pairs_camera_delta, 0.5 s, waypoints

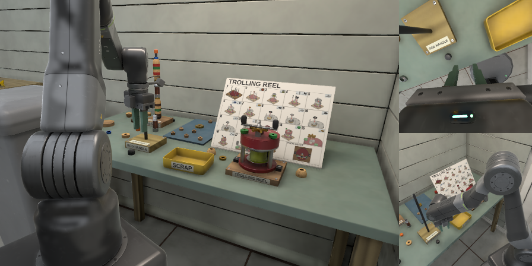R -203 -21 939, -2 94 33, 72 24 -65, 33. Base. Camera 417, 2 -94 -33

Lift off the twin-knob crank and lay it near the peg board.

position x=+141 y=-40 z=-115 rotation rx=-0.5 ry=+24.5 rz=+8.2
